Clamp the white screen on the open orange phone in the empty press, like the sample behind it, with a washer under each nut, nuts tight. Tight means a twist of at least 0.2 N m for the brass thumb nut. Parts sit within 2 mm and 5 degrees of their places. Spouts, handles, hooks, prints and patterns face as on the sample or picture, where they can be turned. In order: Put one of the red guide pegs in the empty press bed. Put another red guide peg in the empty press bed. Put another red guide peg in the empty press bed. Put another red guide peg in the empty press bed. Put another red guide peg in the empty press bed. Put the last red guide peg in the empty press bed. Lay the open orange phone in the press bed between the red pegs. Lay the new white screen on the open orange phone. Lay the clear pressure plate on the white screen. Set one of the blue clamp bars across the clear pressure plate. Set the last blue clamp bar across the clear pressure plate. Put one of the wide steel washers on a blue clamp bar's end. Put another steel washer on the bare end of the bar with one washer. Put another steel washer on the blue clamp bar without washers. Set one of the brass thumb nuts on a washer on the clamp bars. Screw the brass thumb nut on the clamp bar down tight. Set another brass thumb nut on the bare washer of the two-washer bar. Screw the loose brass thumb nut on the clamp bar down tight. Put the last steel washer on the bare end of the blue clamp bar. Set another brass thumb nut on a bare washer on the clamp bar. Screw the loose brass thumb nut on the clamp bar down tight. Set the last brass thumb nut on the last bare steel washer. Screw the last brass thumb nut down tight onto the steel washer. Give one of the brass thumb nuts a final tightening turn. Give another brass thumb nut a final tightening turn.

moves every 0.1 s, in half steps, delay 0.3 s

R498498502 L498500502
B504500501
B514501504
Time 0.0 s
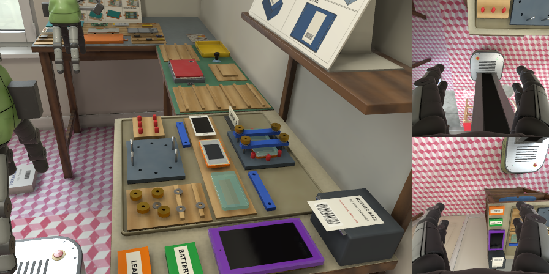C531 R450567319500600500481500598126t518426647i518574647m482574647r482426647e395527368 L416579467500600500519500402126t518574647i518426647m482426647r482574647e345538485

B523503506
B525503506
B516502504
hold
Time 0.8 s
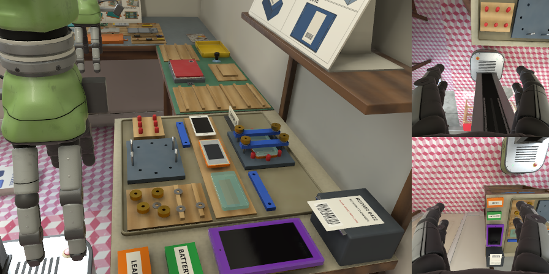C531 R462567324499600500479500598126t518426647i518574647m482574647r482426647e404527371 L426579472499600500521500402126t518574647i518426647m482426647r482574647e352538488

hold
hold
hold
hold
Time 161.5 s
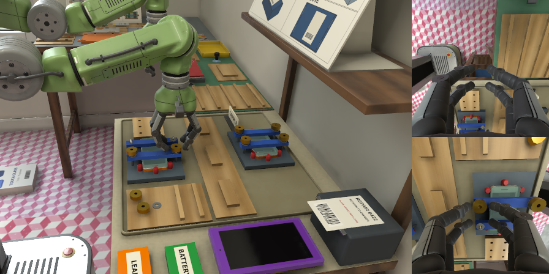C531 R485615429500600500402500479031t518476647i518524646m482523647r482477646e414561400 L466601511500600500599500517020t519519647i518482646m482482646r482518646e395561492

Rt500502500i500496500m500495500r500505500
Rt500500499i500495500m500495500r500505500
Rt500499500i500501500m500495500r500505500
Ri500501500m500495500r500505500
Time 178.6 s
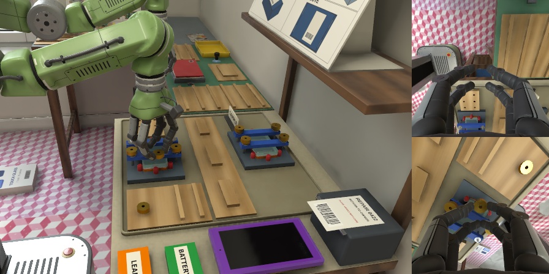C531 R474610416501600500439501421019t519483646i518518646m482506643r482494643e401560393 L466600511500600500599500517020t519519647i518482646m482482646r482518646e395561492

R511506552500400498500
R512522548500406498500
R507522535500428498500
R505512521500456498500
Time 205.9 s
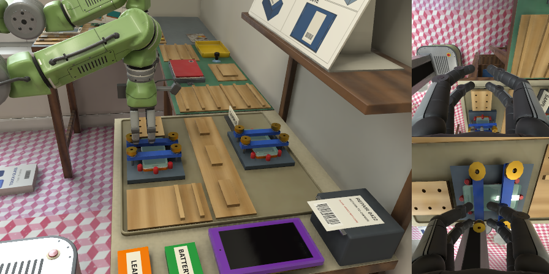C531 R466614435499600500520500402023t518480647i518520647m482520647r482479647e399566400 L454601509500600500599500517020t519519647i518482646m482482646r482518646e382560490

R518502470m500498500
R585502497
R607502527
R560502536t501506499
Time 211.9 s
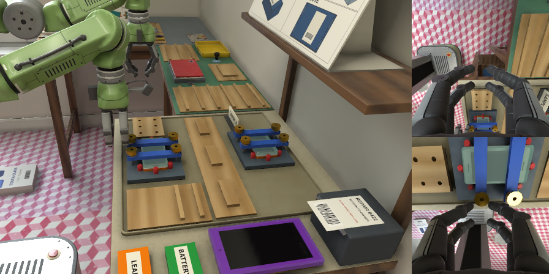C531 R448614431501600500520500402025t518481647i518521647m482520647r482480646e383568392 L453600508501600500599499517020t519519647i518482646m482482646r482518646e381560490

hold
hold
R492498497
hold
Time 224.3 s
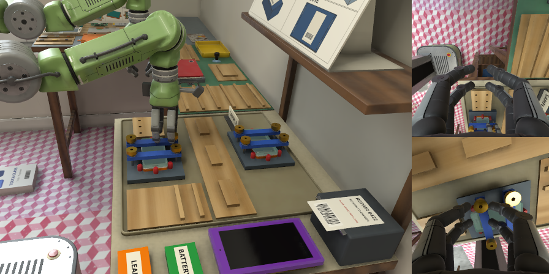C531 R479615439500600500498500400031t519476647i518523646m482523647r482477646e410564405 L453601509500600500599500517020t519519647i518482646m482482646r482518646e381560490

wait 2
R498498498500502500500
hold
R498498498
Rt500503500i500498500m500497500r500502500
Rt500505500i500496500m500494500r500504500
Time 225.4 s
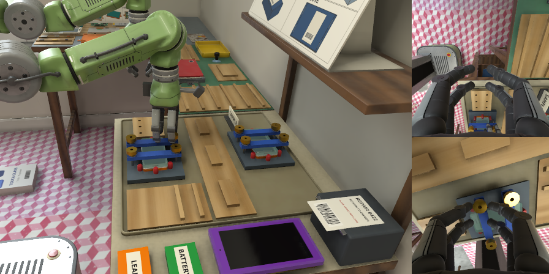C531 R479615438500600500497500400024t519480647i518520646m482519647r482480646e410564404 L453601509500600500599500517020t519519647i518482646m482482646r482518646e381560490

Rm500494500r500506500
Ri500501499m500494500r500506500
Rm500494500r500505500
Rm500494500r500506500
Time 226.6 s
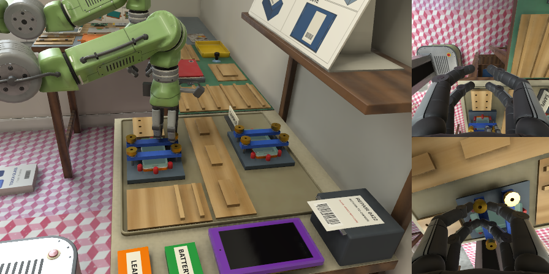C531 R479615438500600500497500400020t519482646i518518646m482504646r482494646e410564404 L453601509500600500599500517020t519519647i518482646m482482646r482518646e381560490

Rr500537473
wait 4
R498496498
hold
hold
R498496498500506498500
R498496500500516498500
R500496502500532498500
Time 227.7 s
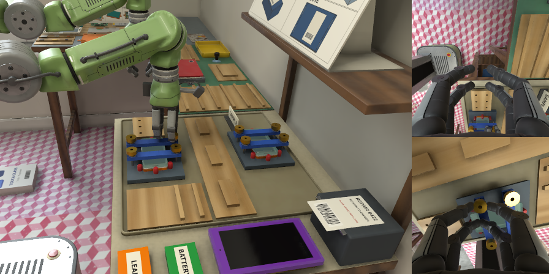C531 R479615438499600500497500400018t519483646i518517646m482503646r482494645e410564404 L453601509500600500599500517020t519519647i518482646m482482646r482518646e381560490

R501496506500550500500
R501496508500564500500
R503496508500568500500
R503496506500570500500
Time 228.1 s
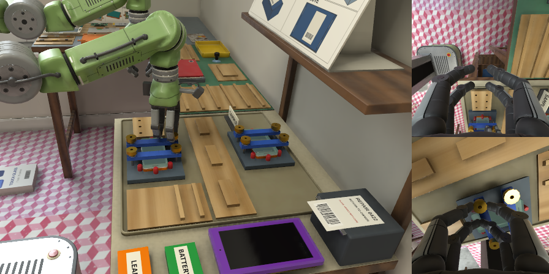C531 R479615439500600500481500402018t519483646i518517646m482503646r482494645e411565405 L453601509500600500599500517020t519519647i518482646m482482646r482518646e381560490

R505496507500570500500
R505496505500570500500
R505496505500570498500
R508496503500570498500
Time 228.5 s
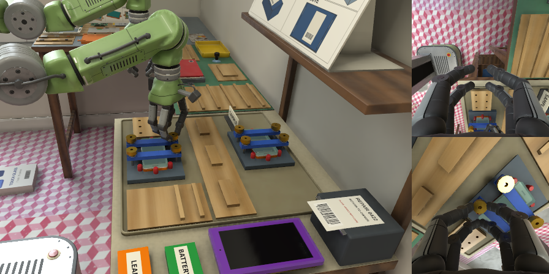C531 R480615441500600500443500418017t518483646i518516646m482503646r482494645e412566406 L453601509500600500599500517020t519519647i518482646m482482646r482518646e381560490

R508496503498570500500
R510496501500570500500
R510496501500570500500
R508496499500570500500
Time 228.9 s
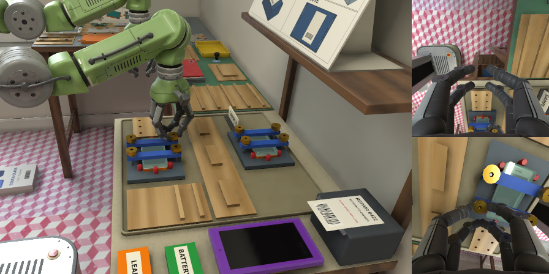C531 R482615442500600500408500461017t518483646i518517646m482503646r482494645e415568408 L453601509500600500599500517020t519519647i518482646m482482646r482518646e381560490

R510496497500570500500
R508498497500562500500
R505496497500544500500
R502498498500530500500
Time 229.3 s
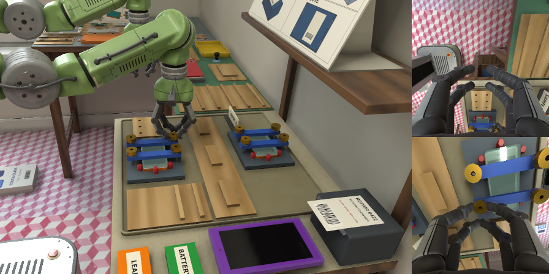C531 R484615443499600500400499502017t517484646i518517646m482503646r482494645e417569408 L453601509500600500599500517020t519519647i518482646m482482646r482518646e381560490

R502498498500524500500
R502496498498524500500
R503498496498524500500
R503498496500524500500
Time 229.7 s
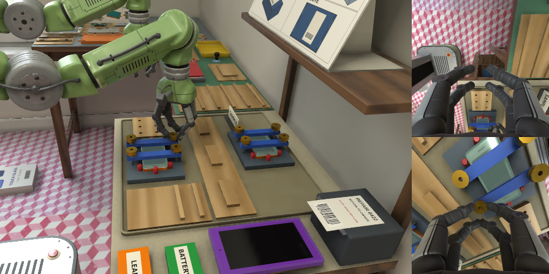C531 R485615442499600500406499535017t517484646i518517646m482503646r482494645e418570408 L453601509500600500599500517020t519519647i518482646m482482646r482518646e381560490

R503496496500524498500
R503496496500524498500
R503498496500526500500
R503498496500526500500t502527486i499460476
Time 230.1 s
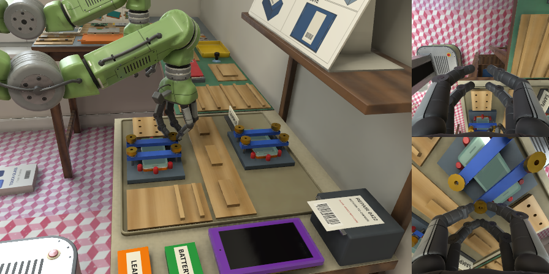C531 R486615442499600500413499550018t517484646i518517646m482503646r482494645e419570409 L453601509500600500599500517020t519519647i518482646m482482646r482518646e381560490

R503498496500524500500i499460476
R503498496500524500500i499460476
R503498496500526500500i498460476
R503498494500526500500i498460476
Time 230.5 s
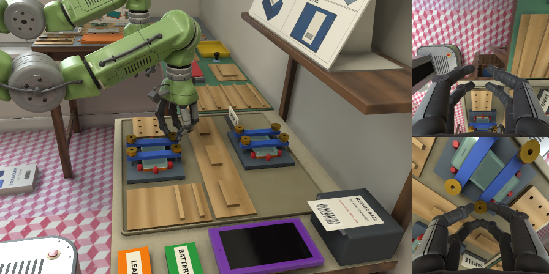C531 R486615442500600500424500565018t517484646i518517646m482503646r482494645e419571408 L453601509500600500599500517020t519519647i518482646m482482646r482518646e381560490

R501498494500524500500i498460476
R501498494500524500500i498460476
R503498494500526500500i498460476
R503498494500536500500i498460476
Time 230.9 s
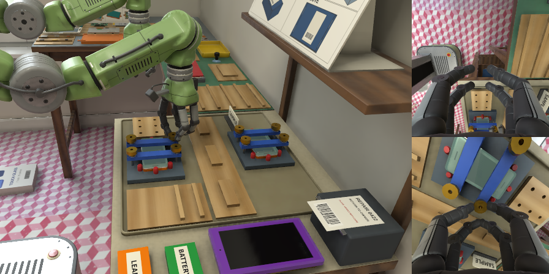C531 R487615441499600500434499575018t517484646i518518646m482503646r482494645e420571408 L453601509500600500599500517020t519519647i518482646m482482646r482518646e381560490

R503498490498552500500i498460475
R504498488498566500500i498460475
R502498486500572500500i498460475
R502498502500480500500t500527485i500461476
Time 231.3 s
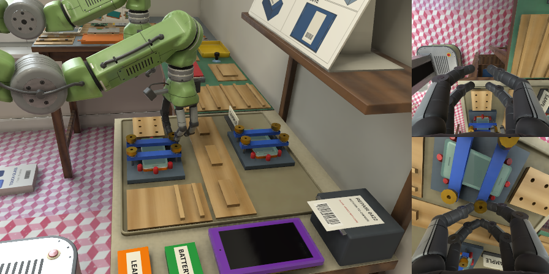C531 R487615440499600501449499586018t517483646i518518646m482503646r482494645e420572408 L453601509500600500599500517020t519519647i518482646m482482646r482518646e381560490

hold
hold
hold
hold
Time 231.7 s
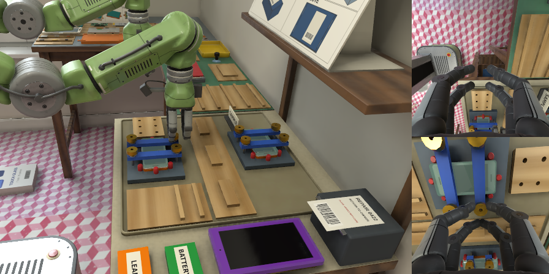C531 R487615439499600500473499596015t519485645i518516645m482503646r482494645e420573408 L453600508501600500599499517020t519519647i518482646m482482646r482518646e382560490

hold
Rt499516493i500476489m500474485r500525486
R506494501t500503499i500495499m500495498r500505498
Rt500499500i500501500m500501500r500499500
R504494501t500499500r500499500
Rt499499499i500500499m500501499r500499499
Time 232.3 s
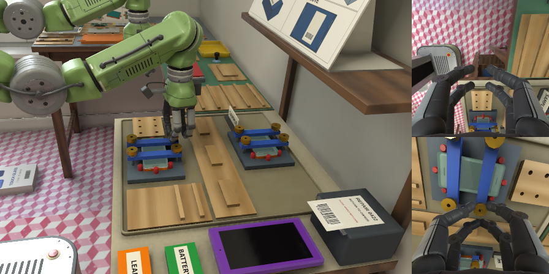C531 R487615439498600500462500592014t520486645i518516645m482504646r482494645e420572408 L453600508500600500599500517020t519519647i518482646m482482646r482518646e382560490

R498496500t499499499i500500499m500502499r500498499
Rt499493500i500505500m500510500r500490500
Rt499490501i500507500m500516501r500486501
Rt499491501i500507500m500515501
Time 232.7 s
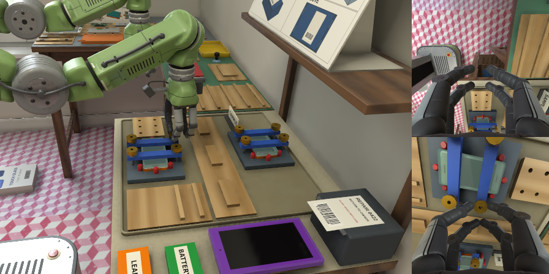C531 R488614440499600500461500592022t520482646i518520646m482506646r482492646e421572408 L454601509500600500599500517020t519519647i518482646m482482646r482518646e382560490

Rt499498501i500502500
Rt499503501i500498501r500497500
Ri500496501
Rt500503500r500499500
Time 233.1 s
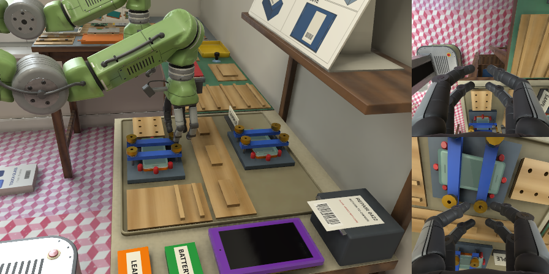C531 R487614440499600500461500592037t519473646i518526646m482519647r482480646e420572408 L453601509500600500599500517020t519519647i518482646m482482646r482518646e381560490

hold
hold
R496476499
R492458499500494498500
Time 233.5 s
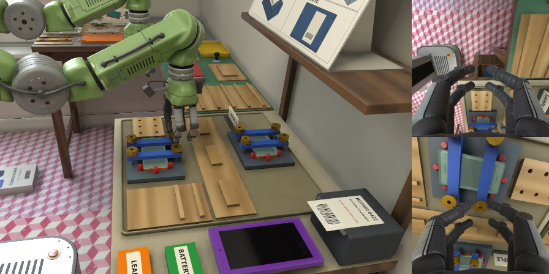C531 R487614440499600500461500592031t518476647i518524647m482523647r482477647e420572408 L453601509500600500599500517020t519519647i518482646m482482646r482518646e381560490

R470464498502474498500
R444484494500450500500
R420498493500426500500
R406502493500412500500
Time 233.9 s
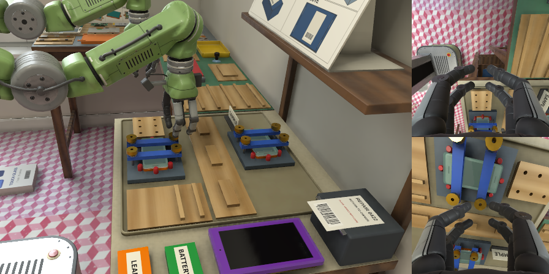C531 R487609440500600500458500591031t518477647i518523647m482523647r482477647e420570408 L453601509500600500599500517020t519519647i518482646m482482646r482518646e381560490

R402508493500408500500
R410514494498414500500
R436528495498438500500
R466538497500466500500
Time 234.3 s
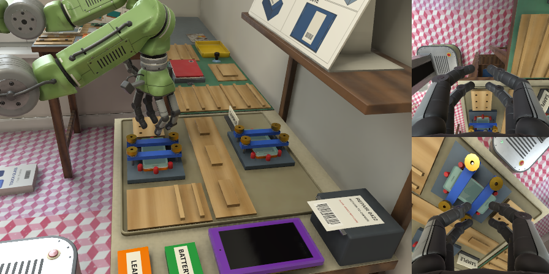C531 R470609439501600501418500557031t518477647i518523647m482523647r482477647e408571404 L453601509500600500599500517020t519519647i518482646m482482646r482518646e381560490

R488530498
hold
hold
R496498497
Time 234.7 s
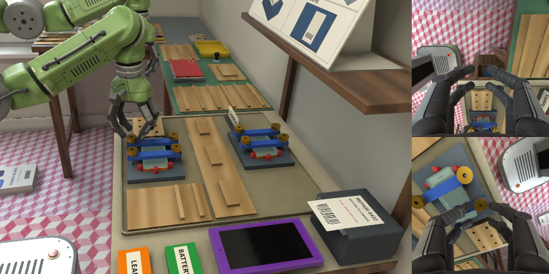C531 R459615438501600500403501522031t518477647i518523647m482523647r482477647e395576400 L453601509500600500599500517020t519519647i518482646m482482646r482518646e382560490

hold
R496498497500500502500
hold
hold
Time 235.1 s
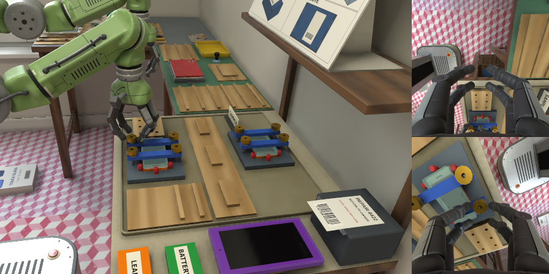C531 R459615438501600500403501523031t518477647i518523647m482523647r482477647e395576400 L453601509500600500599500517020t519519647i518482646m482482646r482518646e382560490

R498496498
Rt500505500i500494500m500494500r500505500e498472500
Re498474498
Rt500505500i500494500m500494500r500505500e498476500
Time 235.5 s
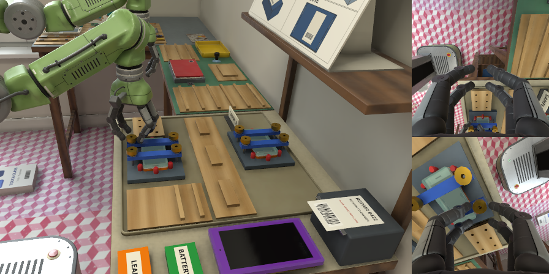C531 R459615438500600500403500523031t518477647i518523647m482523647r482477647e396575400 L453601509500600500599500517020t519519647i518482646m482482646r482518646e382560490

Rt500501500i500494500m500494500r500505500e500480500
Ri500499500m500494500r500505500e500482500
Ri500499499m500494500r500505500e500482500
Rm500494500r500505500e500480500
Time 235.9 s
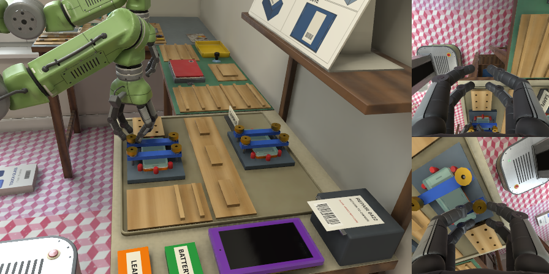C531 R459615437500600500403500522022t518480647i518518647m482517647r482482647e395574399 L453601509500600500599500517020t519519647i518482646m482482646r482518646e382560490

Rm500494500r500505500e500482500
R498498500500500500500m500494500r500505500
Rm500494500r500505500
Rr500505500e500480500
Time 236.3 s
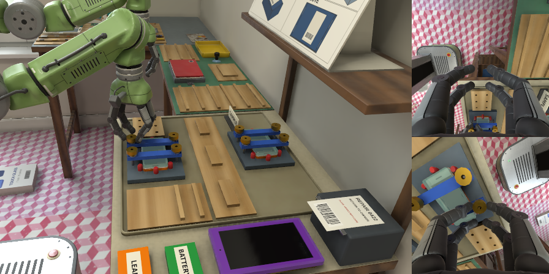C531 R459615438500600500403500522022t518480647i518518647m482511647r482487647e395574399 L453601509500600500599500517020t519519647i518482646m482482646r482518646e382560490

Rt500502499i500498499m500497498r500502499e500484500
Rt500513495i500482493m500483490r500516491
Rt500524489i500467483m500469479r500530480
R498500500500500500500t500530484i500459475m500462470r500538472
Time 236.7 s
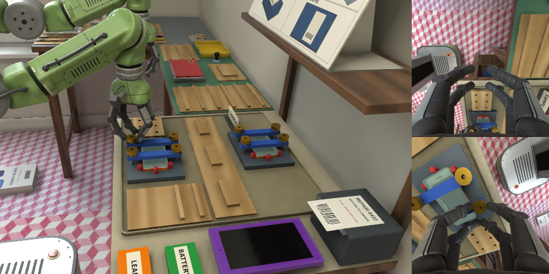C531 R459615438500600500403500522022t518480647i518518647m482506648r482492647e395573399 L453601509500600500599500517020t519519647i518482646m482482646r482518646e382560490

hold
Rm500463472
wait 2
R498498498500506500500
R500498498500516500500
R502498498500532500500
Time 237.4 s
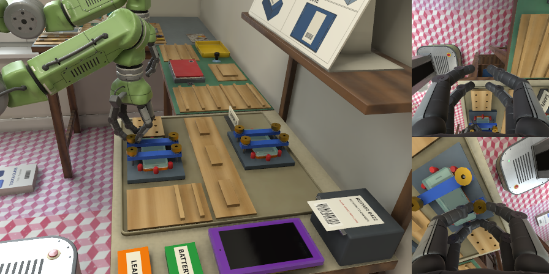C531 R459615438500600500403500523017t519483646i518516646m482503645r482494645e395572399 L453601509500600500599500517020t519519647i518482646m482482646r482518646e381560490

R505498497500550500500
R507498495500562500500
R507498495500568500500
R505498493500568500500
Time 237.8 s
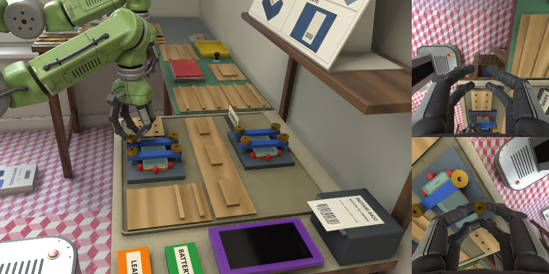C531 R459615437499600500407499537017t518483646i518516646m482503645r482494645e396573399 L453601509500600500599500517020t519519647i518482646m482482646r482518646e381560490

R505498491500568500500
R496500499500490500500
R490498501
hold
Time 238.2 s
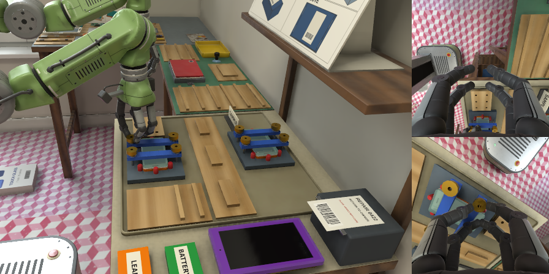C531 R462615437500600501434499575016t517483646i518515646m482503645r482494645e397575400 L454601509500600500599500517020t519519647i518482646m482482646r482518646e381560490

hold
hold
hold
R493498493t501521491i499470484m500471481r500529482
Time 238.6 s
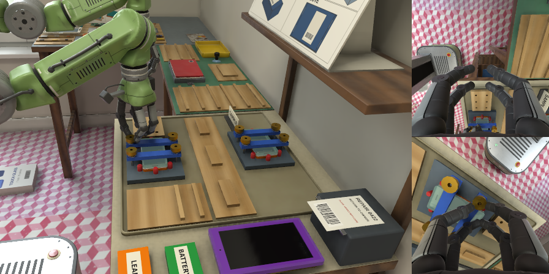C531 R462615438500600501427499568014t518484645i518515646m482503645r482494645e397575400 L454601509500600500599500517020t519519647i518482646m482482646r482518646e381560490

R493496493t500507497i500489496m500489495r500511495
Rt500499500i500501500m500501500r500499500
R493496493
Rt500499499i500501499m500501499r500499499e500488500 Le504502501
R497496495t500499499i500501499m500501499r500499499
Rt501496500i500504500m500507500r500493500
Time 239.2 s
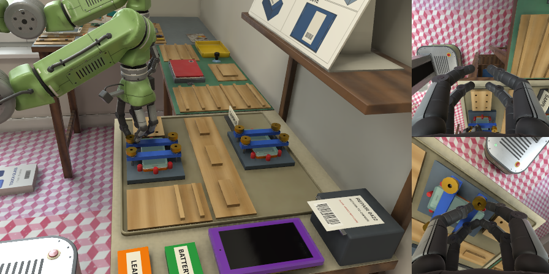C531 R461614437500600501427499568021t517481646i518517647m482505646r482492646e397575400 L453601509500600500599500517020t519519647i518482646m482482646r482518646e381560490

Rt501493501i500506500m500514501r500487501
R498498500t501492501i500506500m500516501r500487501
Rt501497501i500502500r500491501
Rt500501500
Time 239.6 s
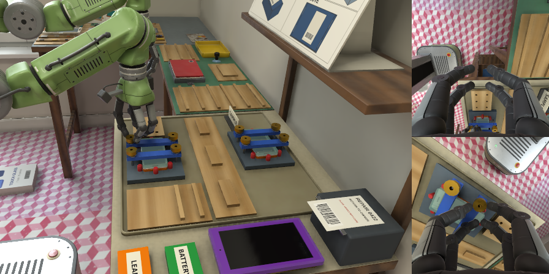C531 R461614437499600501427499568027t518478646i518521646m482509645r482488645e397573400 L453601508500600500599500517020t519519647i518482646m482482646r482518646e381560490

Rt500504500
R500490500
R502478498
R517472492500512500500t500501500
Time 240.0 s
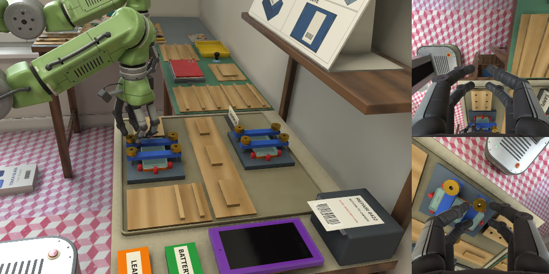C531 R461614437499600500426499568034t518474647i518524646m482523646r482477646e397573400 L453601509500600500599500517020t519519647i518482646m482482646r482518646e382560490

R543482482500528500500
R571490471500546500500
R590496464498558500500
R596498463498562500500
